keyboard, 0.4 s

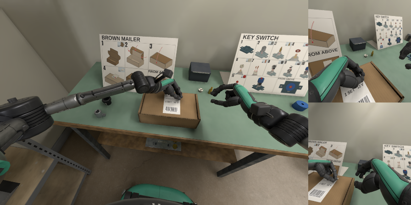R 232 346 319, -53 70 49, 26 -41 87, 14, tips 15 32 125, 24 61 126, 7 62 125, -10 41 66, -21 39 59. L 110 412 384, 62 76 -20, -32 1 -95, 0, tips 16 -41 124, 24 -50 125, 6 -48 124, -10 -41 61, -21 -40 55. Base. Head 9 43. Camera 1310, -1 76 65, 100 2 0

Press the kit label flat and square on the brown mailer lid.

R> x1 L> a4 r10 s28
